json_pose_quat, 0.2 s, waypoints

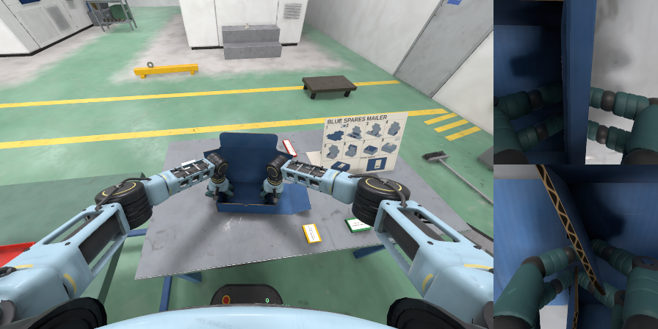R 511 -111 17, -1 1 -100, 2 100 1, 0, tips 18 8 123, 19 22 129, -19 6 125, -19 -8 125. L 513 126 14, -7 6 -100, 3 100 5, 8, tips 19 8 104, 19 -16 109, -19 -17 111, -19 7 104. Base. Head 0 50. Camera 131 1 706, 64 0 -77, 0 -100 0
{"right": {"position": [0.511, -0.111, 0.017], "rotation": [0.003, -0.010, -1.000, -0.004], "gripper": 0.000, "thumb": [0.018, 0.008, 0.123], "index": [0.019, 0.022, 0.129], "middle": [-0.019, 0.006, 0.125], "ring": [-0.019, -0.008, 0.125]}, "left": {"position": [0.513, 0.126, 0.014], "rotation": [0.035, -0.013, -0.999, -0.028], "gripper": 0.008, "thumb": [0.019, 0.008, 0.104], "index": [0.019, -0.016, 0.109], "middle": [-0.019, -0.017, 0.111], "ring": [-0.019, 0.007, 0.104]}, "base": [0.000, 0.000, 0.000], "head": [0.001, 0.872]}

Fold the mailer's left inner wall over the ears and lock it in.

{"right": {"position": [0.511, -0.110, 0.011], "rotation": [0.000, -0.013, -1.000, -0.001], "thumb": [0.019, 0.021, 0.113], "index": [0.019, 0.004, 0.123], "middle": [-0.019, -0.006, 0.118], "ring": [-0.019, 0.005, 0.118]}, "left": {"position": [0.513, 0.125, 0.014], "rotation": [0.035, -0.016, -0.999, -0.027], "gripper": 0.000, "thumb": [0.019, 0.001, 0.100], "index": [0.019, 0.000, 0.093], "middle": [-0.019, 0.000, 0.096], "ring": [-0.019, -0.005, 0.096]}}
